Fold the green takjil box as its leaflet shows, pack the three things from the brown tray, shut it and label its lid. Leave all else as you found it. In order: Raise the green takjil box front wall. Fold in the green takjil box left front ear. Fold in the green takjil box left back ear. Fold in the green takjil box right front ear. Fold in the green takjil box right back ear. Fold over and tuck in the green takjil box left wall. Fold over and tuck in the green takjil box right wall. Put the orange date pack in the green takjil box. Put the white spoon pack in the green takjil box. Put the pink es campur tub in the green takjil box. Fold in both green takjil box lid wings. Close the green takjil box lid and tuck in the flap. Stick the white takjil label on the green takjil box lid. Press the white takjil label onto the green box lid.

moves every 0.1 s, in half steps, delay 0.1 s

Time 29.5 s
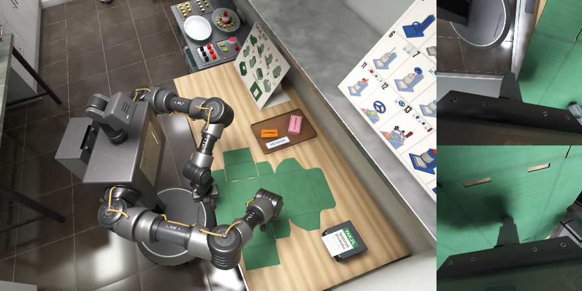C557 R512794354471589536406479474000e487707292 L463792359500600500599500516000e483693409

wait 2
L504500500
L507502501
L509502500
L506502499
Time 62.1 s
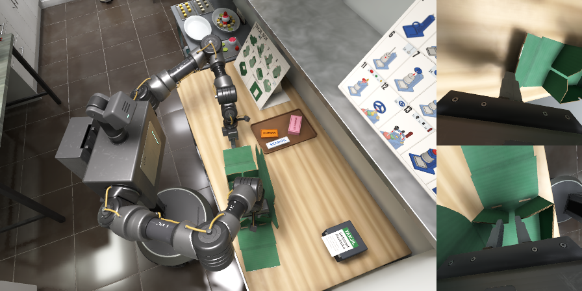C557 R513778336504600500401504486026e481684288 L495783425506593464514464408000e476696505

L512494441493500499540e521500470
L510508456498500501540e522500467
L508506479500500500540e510500484
L505502496498500501540
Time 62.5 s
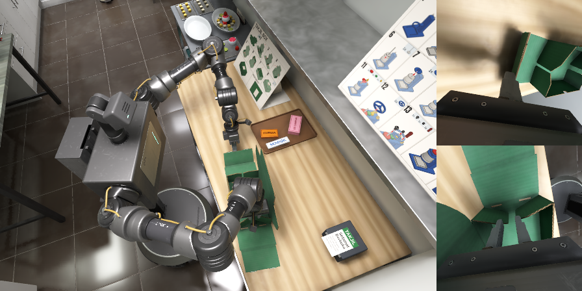C557 R513778336504600501401504486025e481684288 L496781417506592460514460409010e479696500

L502500499498500501528
L504502498
hold
hold
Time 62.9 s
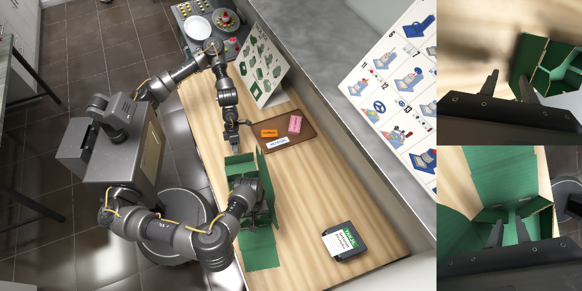C557 R513778336504600501401504486025e481684288 L496781417506591460514459410045e479696501

L504504498503500501500
L504522498514500502500
L504540498526500503500
L504550500536500505500
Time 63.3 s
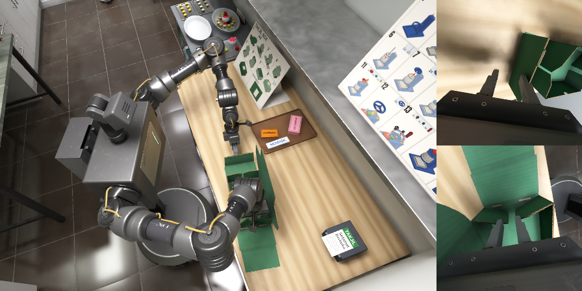C557 R513778336504600500401504486025e481684288 L496784417505594465514465408045e482695495

L504548503541500507500
L502544504543500506500e541486384
L501540502540500505500
L503524496529500504500
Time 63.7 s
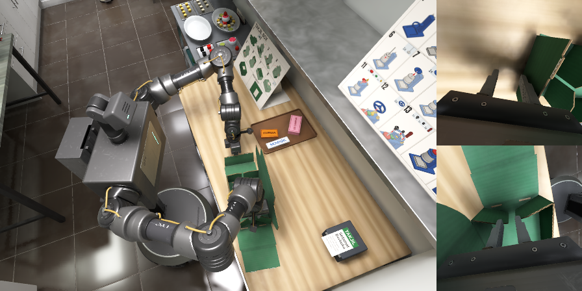C557 R513778336504600501401504486025e481684288 L496793418501600491515491402045e490693474

L505510491
L505502491500500500500
L504496494
L504488494493500494500
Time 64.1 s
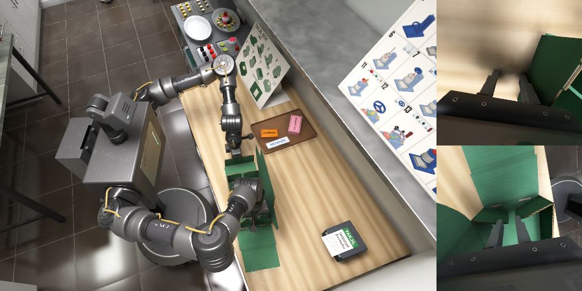C557 R513778336504600501401504486025e481684288 L496794417500600499515499401044e491693470

L505478491490498487500
L505470487484498481500
L505460482479498479500
L507452472476498478500
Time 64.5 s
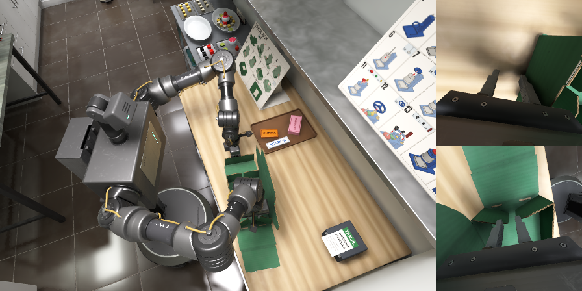C557 R513778336504600501401504486026e481684288 L496790416510599491515490402044e489690476

L509450463478496477500
L510452451482496480500
L513456443485496483500e499472478
L513460439490498487500
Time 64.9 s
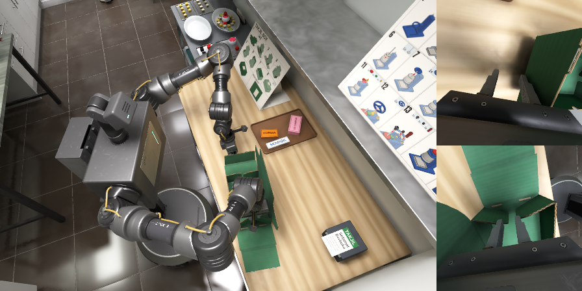C557 R513778336504600501401504486025e481684288 L497780409525594478515474405044e487686477

L514462436492498493500
L518466430496498495500
L525472422499498494500
L532494423502496490500
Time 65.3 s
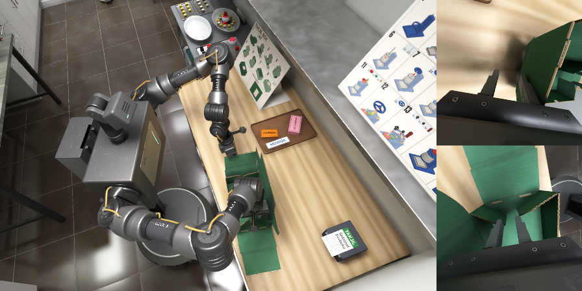C557 R513779336504600500401504486025e481685288 L499772398531591473514468406045e488681467

L532514436506496489500
L529532458509494487500e511510415
L528542476514494487500e508514414
L528554494525496488500e505518407
